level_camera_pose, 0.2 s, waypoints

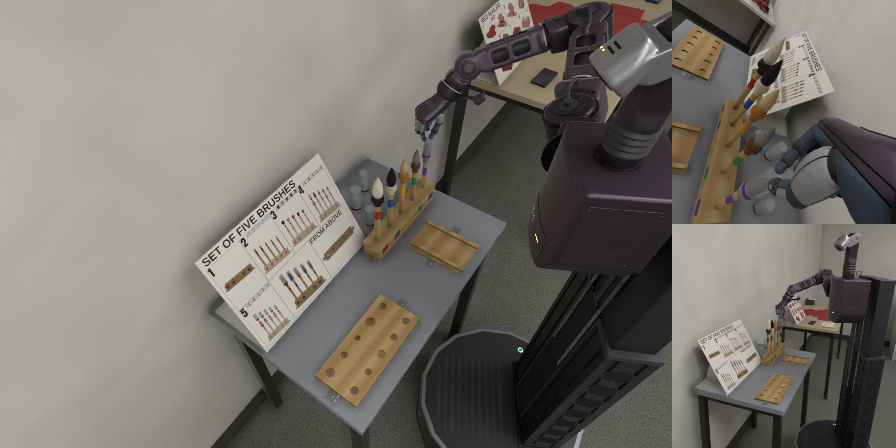R 194 810 948, 0 100 0, -93 0 -37, 0, tips 12 31 104, 13 50 106, 5 37 62, -8 34 55, -18 33 50. Base. Camera 1058, -5 77 63, 100 7 0
R548703487500600500407500463000t500500500i500500500m500500500r500500500l500500500 B500500500

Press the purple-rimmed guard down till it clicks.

R549706487500600500407500462001t501499501
